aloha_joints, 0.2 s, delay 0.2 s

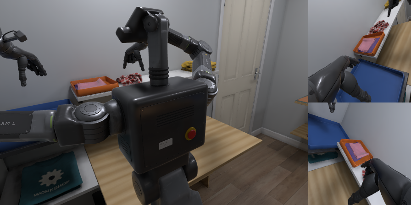R joints 121 41 -72 113 98 -85 47, 367 -78 1353, 6 4 -100, 85 52 7, 71, tips 15 -12 123, 15 104 124, 6 44 74, -10 40 66, -21 39 59. L joints 108 75 -57 98 109 -93 -2, 378 360 1363, 11 -8 -99, -81 57 -14, 96, tips 15 12 123, 22 -106 124, 4 -107 125, -13 -106 122, -28 -104 102. Torso joints 390. Base. Camera -473 296 1493, 81 -47 -35, -52 -85 -5
[1.886, 1.308, -0.997, 1.717, 1.896, -1.631, -0.036, 1.00, 0.015, 0.012, 0.123, 0.022, -0.106, 0.124, 0.004, -0.107, 0.125, -0.013, -0.106, 0.122, -0.028, -0.104, 0.102, 2.115, 0.722, -1.260, 1.973, 1.710, -1.491, 0.820, 0.74, 0.015, -0.012, 0.123, 0.015, 0.104, 0.124, 0.006, 0.044, 0.074, -0.010, 0.040, 0.066, -0.021, 0.039, 0.059, 0.390, 0.000, 0.000, 0.000]

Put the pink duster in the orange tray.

done
